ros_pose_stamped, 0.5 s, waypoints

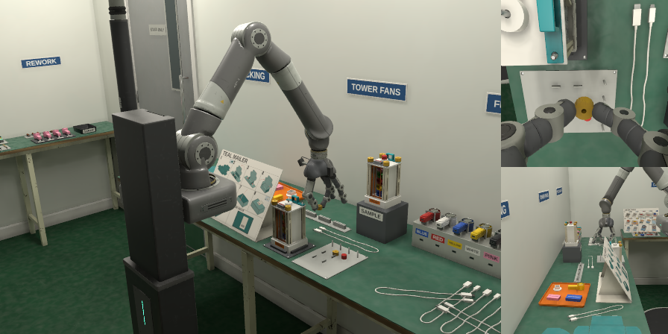R 528 -76 187, 1 0 -100, 100 -6 1, 16, tips 0 -21 176, 30 95 176, 0 18 178, -30 96 176. Base. Camera -709 -1259 881, 59 75 -31, 78 -63 -4
pose: {position: {x: 0.5280, y: -0.0761, z: 0.1868}, orientation: {x: 0.727, y: 0.687, z: 0.003, w: 0.004}}
gripper: {position: 0.0159}
thumb: {thumb_x: 0.0000, thumb_y: -0.0213, thumb_z: 0.1760}
index: {index_x: 0.0303, index_y: 0.0949, index_z: 0.1762}
middle: {middle_x: 0.0000, middle_y: 0.0179, middle_z: 0.1780}
ring: {ring_x: -0.0303, ring_y: 0.0956, ring_z: 0.1763}
base: {forward: 0.0000, left: 0.0000, turn_left: 0.000}

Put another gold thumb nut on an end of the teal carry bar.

pose: {position: {x: 0.5044, y: -0.0289, z: 0.2288}, orientation: {x: 0.459, y: 0.888, z: 0.002, w: 0.001}}
gripper: {position: 0.0010}
thumb: {thumb_x: 0.0000, thumb_y: -0.0120, thumb_z: 0.1730}
index: {index_x: 0.0303, index_y: 0.0948, index_z: 0.1763}
middle: {middle_x: 0.0000, middle_y: 0.0052, middle_z: 0.1731}
ring: {ring_x: -0.0303, ring_y: 0.0954, ring_z: 0.1764}
base: {forward: -0.0002, left: 0.0000, turn_left: 0.000}
